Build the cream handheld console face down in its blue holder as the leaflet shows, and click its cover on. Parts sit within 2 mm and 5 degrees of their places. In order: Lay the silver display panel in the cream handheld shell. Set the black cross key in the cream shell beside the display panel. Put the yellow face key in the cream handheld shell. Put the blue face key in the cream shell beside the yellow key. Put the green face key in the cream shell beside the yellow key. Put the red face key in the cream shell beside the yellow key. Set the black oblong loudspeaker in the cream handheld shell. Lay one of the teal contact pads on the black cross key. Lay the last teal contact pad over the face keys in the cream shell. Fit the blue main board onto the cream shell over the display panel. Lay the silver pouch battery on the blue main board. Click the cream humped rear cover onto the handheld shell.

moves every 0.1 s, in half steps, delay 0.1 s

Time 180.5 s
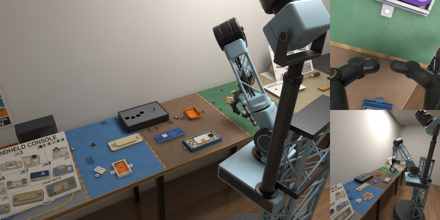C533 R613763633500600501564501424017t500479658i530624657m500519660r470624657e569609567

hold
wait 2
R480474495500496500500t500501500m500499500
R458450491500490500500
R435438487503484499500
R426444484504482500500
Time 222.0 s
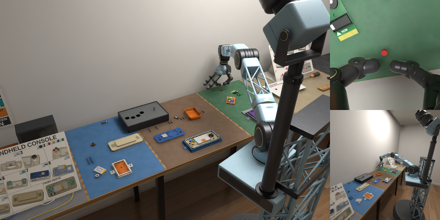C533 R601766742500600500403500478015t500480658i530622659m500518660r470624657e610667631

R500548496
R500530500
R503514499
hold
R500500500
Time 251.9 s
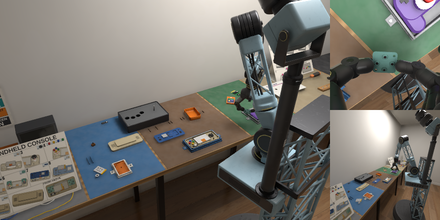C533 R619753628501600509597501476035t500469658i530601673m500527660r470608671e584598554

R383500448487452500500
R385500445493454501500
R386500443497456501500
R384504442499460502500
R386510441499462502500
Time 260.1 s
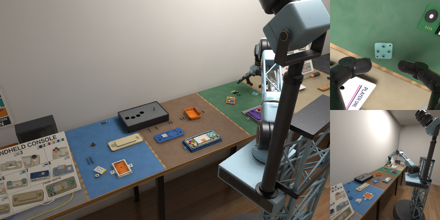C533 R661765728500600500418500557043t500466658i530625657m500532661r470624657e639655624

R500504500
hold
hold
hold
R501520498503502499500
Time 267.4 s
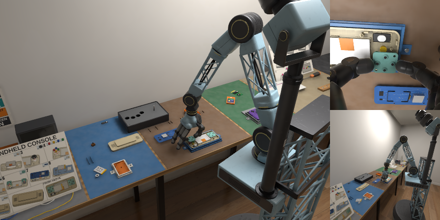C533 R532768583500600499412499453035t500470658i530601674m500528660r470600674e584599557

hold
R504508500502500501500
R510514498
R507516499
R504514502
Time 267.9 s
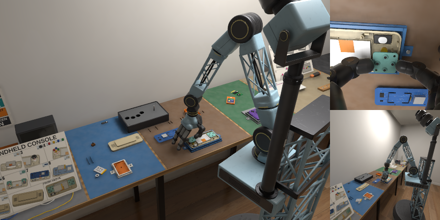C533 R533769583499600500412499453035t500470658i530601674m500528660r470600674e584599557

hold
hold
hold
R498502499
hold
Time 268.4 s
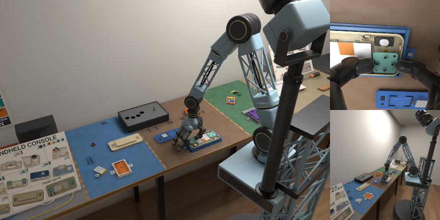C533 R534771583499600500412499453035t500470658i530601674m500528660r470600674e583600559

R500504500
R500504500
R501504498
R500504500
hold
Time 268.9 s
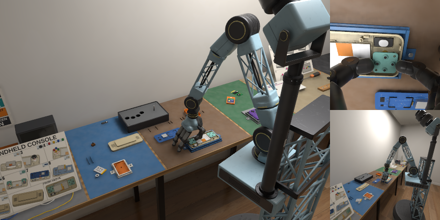C533 R533772583499600500412499453035t500470658i530601674m500528660r470600674e581601559

hold
hold
hold
Rt500501500m500497499
Rt500501500m500499500
Rt500499500m500501500
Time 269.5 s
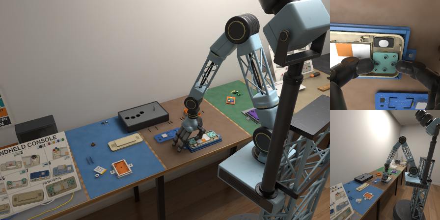C533 R533772583499600500412499453035t500470658i530601674m500528660r470600674e581601559

hold
Rt500498500m500502500
Rt500497500i500510494m500503500r500510494
Rt500498500i500516490r500516490
Ri500516489r500518488
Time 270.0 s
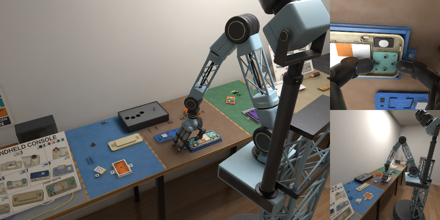C533 R533772583499600500412499453038t500468658i530602673m500529660r470601673e581601559

R500498500i500515489r500514490
R500494500i500510492r500510492
R500486500
R501478498i500503497r500504497
R500468500
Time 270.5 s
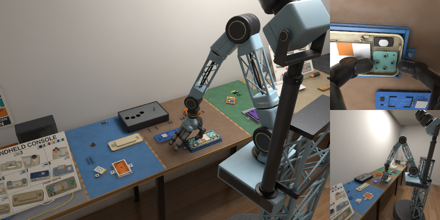C533 R533771583499600500412499453041t500467658i530623659m500531660r470622659e582600559

R500458500r500501499
R500462500i500501499
R501480498
R500496500r500503497
hold
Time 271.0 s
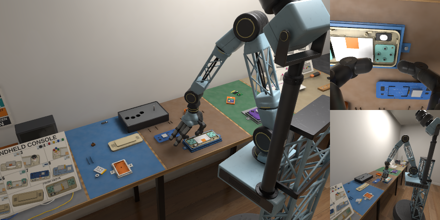C533 R533763583499600500412499453041t500467658i530624657m500531660r470621660e588596553

hold
R481492513502484501500t500499500m500501500
R459486525505464503500
R447490532510446507500
R441498534514436509500r500504496e489510519
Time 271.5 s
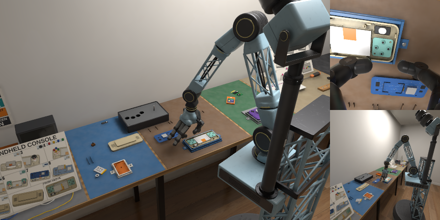C533 R529761585498600501418499443042t500467658i530624657m500532660r470622660e588597554

R441502534513430506500e485514526
R442504532510428503500e487518536
R444502533509428500500
R446502534507430499500
R444502533504430495500
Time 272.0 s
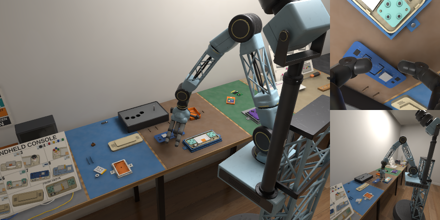C533 R513761595491599507473505404042t500466658i530624657m500532660r470622660e584603566

R445502536503430490500
R440502538497430488500
R438506537494434486500
R449524531494446488500
R464536520496462494500
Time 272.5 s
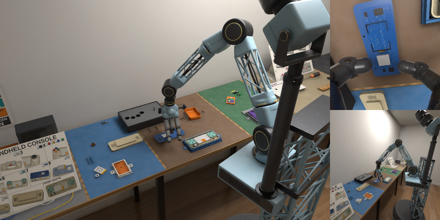C533 R499762603497600502530503405042t500466658i530624657m500532660r470622660e581613581

R482528509499480497500
hold
hold
hold
R500486500500524500500
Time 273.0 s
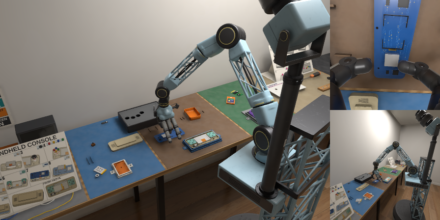C533 R494767606501600500547500412042t500466658i530624657m500532660r470622660e577620588

R503472499500550500500
R503468499500566500500
R504474500499572502500
R504478502499576502500
R504476500502576501500
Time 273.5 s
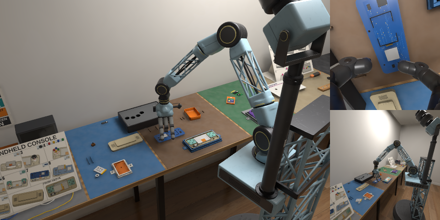C533 R495761606500600500499500400042t500466658i530624657m500532660r470622660e576614579

R503480499500574500500
R503482499500574500500
R504482500500576500500
R504480500500576500500
R504482500500574500500
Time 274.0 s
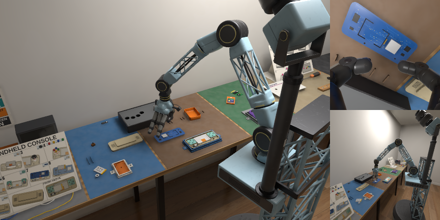C533 R496756606499600500435500424042t500466658i530624657m500532660r470622660e574609570

R504484502500574500500
R507486499500574500500
R514492498500574500500
R516502499500574500500
R513508500499576502500
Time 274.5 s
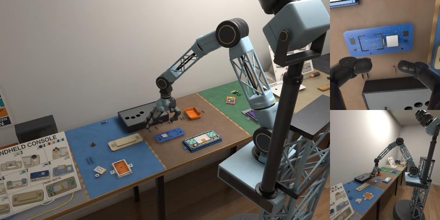C533 R498753605499600501403499476042t500466658i530624657m500532660r470622660e572606563

R507514499500576500500
R507518499498574499500
R505520498498574499500
R506520501500574500500
R505520498500574500500
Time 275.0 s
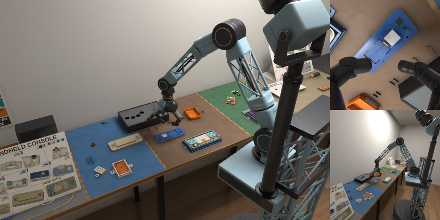C533 R500756605499600500410500543042t500466658i530624657m500532660r470622660e567606559

R505524498500572500500
R502532501500564500500
R502536501500550500500
R502526501501528498500
hold
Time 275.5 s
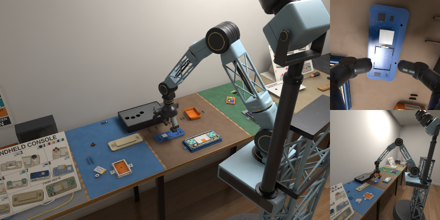C533 R501765605500600499452500588042t500466658i530624657m500532660r470622660e559610556

hold
hold
R497520496
R495540496
R495546496
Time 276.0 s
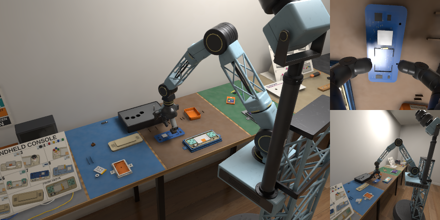C533 R501768605500600500453500589042t500466658i530624657m500532660r470622660e556612557

R498538499501500503500
R501526498
R500518500
R500510500
hold
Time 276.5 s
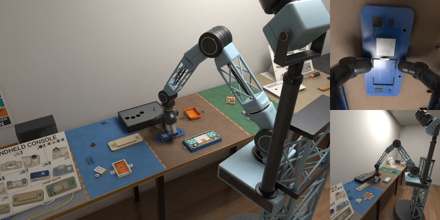C533 R500775605499600500453500588042t500466658i530624657m500532660r470622660e554615559

hold
R502500501t500503500m500499500r500503497
R504500502t500506500m500495500
hold
Rm500495500
Rt500499500m500499500
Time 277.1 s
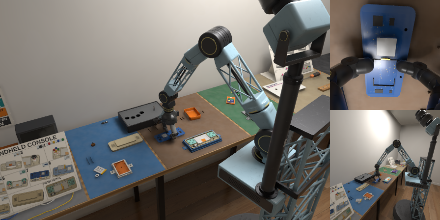C533 R500776605499600500453499589036t500470658i530624657m500529660r470621660e554615560

R500502500t500500499i500498502m500496498r500502498
Rt500502498i500494505m500494497r500498502
Ri500493506m500494498r500494505
R500498500t500503499i500492506r500492506
R500494500i500492506r500492506
R500486500t500504499i500492506m500494498r500494505
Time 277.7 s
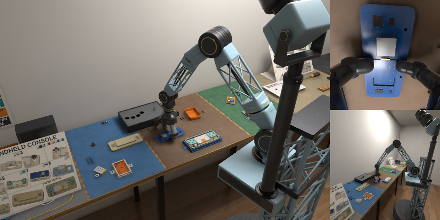C533 R500776605499600500453500589036t500469658i530617663m500528660r470614666e554615560

R500478500i500492505r500494504
R500468500i500492505r500497502
R500464500i500492505
R500474500i500492505
Ri500492505
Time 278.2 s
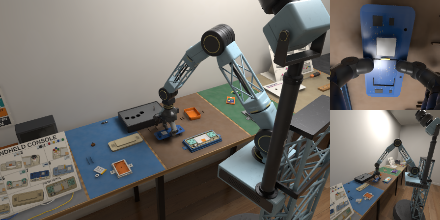C533 R500769605499600500453499589036t500469658i530605671m500528660r470606672e557611557

Ri500491504
hold
R504496500500496500500
R515478501504476502500
R529460500506454505500
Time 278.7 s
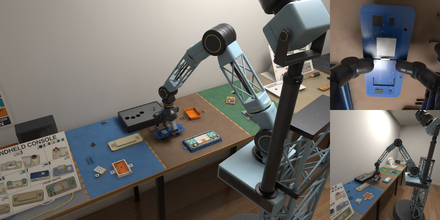C533 R500768605499600500453499588036t500469658i530595676m500528660r470606672e558611557

R538454499511438510500
R541460498514430511500
R541466498518428509500
R540468499520428505500
R540474499519426502500
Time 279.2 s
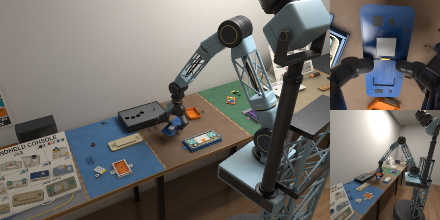C533 R511758605488599510412485544036t500469658i530595676m500528660r470606672e578600553

R540478499519426498500
R542482500518428495500
R542486500517428493500
R542492500515426487500
R542494500514426485500
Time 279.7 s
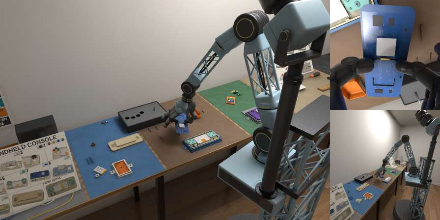C533 R520753605482597516403485483036t500469658i530595676m500528660r470606672e590596552

R540496499514426485500
R544498501511426486500
R544500501510426485500
R544500501509426482500
R542500500505426480500
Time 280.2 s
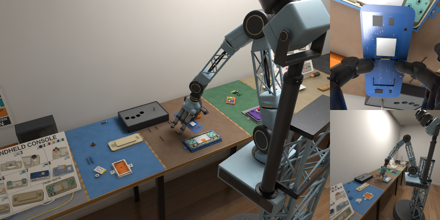C533 R531752605484597516434502424036t500469658i530595676m500528660r470606672e600594553

R544498501502428481500
R545500504498428481500
R546504502494426480500
R545514504490426480500
R546526502488428483500e522522555
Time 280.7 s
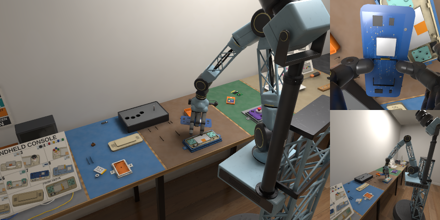C533 R543753606492599509497509400036t500469658i530595676m500528660r470606672e609595558

R537540502488436488500
R526548501491448491500
R513534500495470496500
R504512500
hold
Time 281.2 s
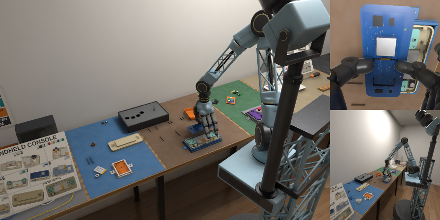C533 R552762606501600499547499412036t500469658i530595676m500528660r470606672e613601573

hold
R498502477
R495502446
R492502425503502499500
R492506425
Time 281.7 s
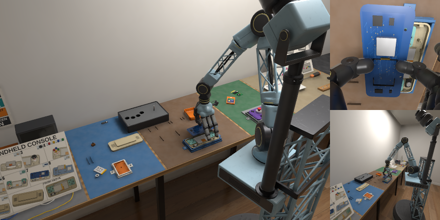C533 R551762601500600499547499412036t500469658i530595676m500528660r470606672e611600571

R495520446
R497534474
R501536494
R501526498
R501512498
